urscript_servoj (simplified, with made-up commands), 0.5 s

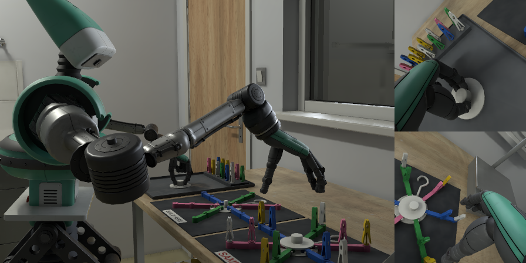R joints 63 66 -47 111 -120 79 -142, 524 -285 187, 0 0 -100, 100 0 0, 96, tips 15 -12 123, 21 106 124, 4 106 125, -13 107 122, -28 104 102. L joints 111 116 -123 117 62 -42 20, 360 499 25, 1 0 -100, -99 -16 -1, 22, tips 15 -26 125, 24 -62 126, 6 -64 126, -10 -40 66, -21 -39 60. Torso joints 300. Base. Camera 187 -1243 441, 14 98 -13, 99 -14 -2
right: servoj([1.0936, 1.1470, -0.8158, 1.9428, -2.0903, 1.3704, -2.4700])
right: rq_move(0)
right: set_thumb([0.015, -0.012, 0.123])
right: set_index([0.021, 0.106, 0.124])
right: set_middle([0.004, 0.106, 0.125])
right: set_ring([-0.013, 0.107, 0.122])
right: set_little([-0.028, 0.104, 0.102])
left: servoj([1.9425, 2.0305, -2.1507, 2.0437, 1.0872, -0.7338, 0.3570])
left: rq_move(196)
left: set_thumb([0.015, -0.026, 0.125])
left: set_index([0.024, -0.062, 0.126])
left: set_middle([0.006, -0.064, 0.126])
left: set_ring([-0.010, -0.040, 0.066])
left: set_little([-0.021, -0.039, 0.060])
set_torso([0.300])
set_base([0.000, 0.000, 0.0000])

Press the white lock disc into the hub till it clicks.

left: servoj([1.9391, 2.0361, -2.1260, 2.0531, 1.1021, -0.7541, 0.3482])
left: rq_move(240)
left: set_thumb([0.016, -0.039, 0.121])
left: set_index([0.023, -0.056, 0.124])
left: set_middle([0.006, -0.060, 0.124])
left: set_ring([-0.010, -0.040, 0.060])
left: set_little([-0.020, -0.040, 0.054])
